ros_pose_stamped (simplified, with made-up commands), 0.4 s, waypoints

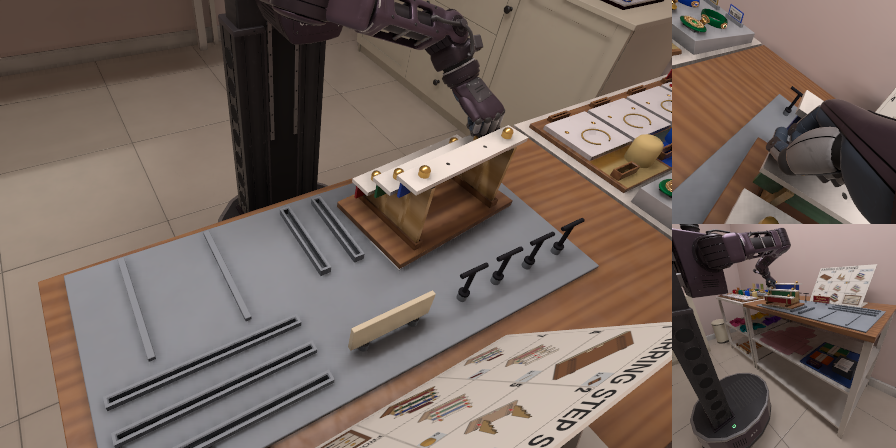R 532 131 926, 6 21 -98, 99 11 8, 0, tips 29 55 85, 17 36 53, 5 34 54, -8 32 49, -18 31 46. Base. Camera 982 -501 1399, -57 40 -72, 51 86 8
pose: {position: {x: 0.5318, y: 0.1307, z: 0.9262}, orientation: {x: -0.661, y: -0.742, z: -0.099, w: 0.048}}
gripper: {position: 0.0000}
thumb: {thumb_x: 0.0293, thumb_y: 0.0551, thumb_z: 0.0853}
index: {index_x: 0.0173, index_y: 0.0356, index_z: 0.0534}
middle: {middle_x: 0.0047, middle_y: 0.0337, middle_z: 0.0536}
ring: {ring_x: -0.0084, ring_y: 0.0318, ring_z: 0.0492}
little: {little_x: -0.0184, little_y: 0.0313, little_z: 0.0459}
base: {forward: 0.0000, left: 0.0000, turn_left: 0.000}

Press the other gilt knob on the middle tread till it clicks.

pose: {position: {x: 0.5301, y: 0.1313, z: 0.9072}, orientation: {x: -0.661, y: -0.742, z: -0.100, w: 0.047}}
thumb: {thumb_x: 0.0291, thumb_y: 0.0554, thumb_z: 0.0852}
index: {index_x: 0.0173, index_y: 0.0355, index_z: 0.0534}
middle: {middle_x: 0.0047, middle_y: 0.0339, middle_z: 0.0541}
little: {little_x: -0.0182, little_y: 0.0313, little_z: 0.0459}
base: {forward: 0.0002, left: 0.0000, turn_left: 0.000}
